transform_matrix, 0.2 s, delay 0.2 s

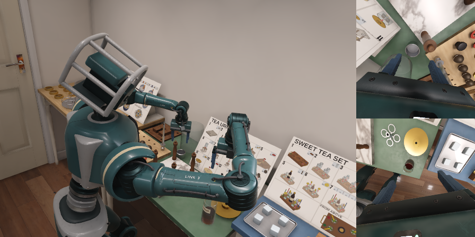R 439 -233 285, 0 0 -100, 67 -74 0, 110. L 520 238 131, 6 8 -100, -77 64 0, 71. Base. Camera -192 -808 907, 49 74 -45, 85 -52 7
right matrix: 0.741 0.671 0.004 0.439 0.671 -0.741 0.005 -0.233 0.006 -0.001 -1.000 0.285; gripper: 0.110
left matrix: -0.640 -0.765 0.063 0.520 -0.762 0.644 0.077 0.238 -0.100 0.002 -0.995 0.131; gripper: 0.071
base: 0.000 0.000 0.000

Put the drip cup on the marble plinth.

left matrix: -0.671 -0.735 0.096 0.539 -0.728 0.678 0.103 0.244 -0.141 -0.001 -0.990 0.070
